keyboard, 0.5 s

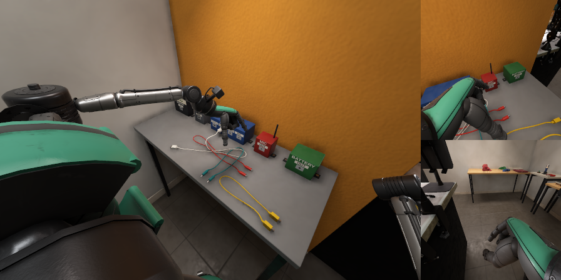R 557 465 131, 54 83 16, 32 -3 -95, 10, tips 15 29 124, 15 65 125, 7 44 74, -10 40 66, -21 39 60. L 82 353 449, 34 87 -36, -72 -1 -69, 72, tips 15 12 123, 15 -105 124, 6 -43 75, -10 -40 69, -21 -39 63. Base. Head 43 38. Camera 551, -2 64 77, 100 4 0

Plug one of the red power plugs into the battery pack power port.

R> d11 r31 s5 i2 q1 l1 L> d2 f29 s1 x5 thumb 0 -3 1 index 0 8 1 little 0 0 -2
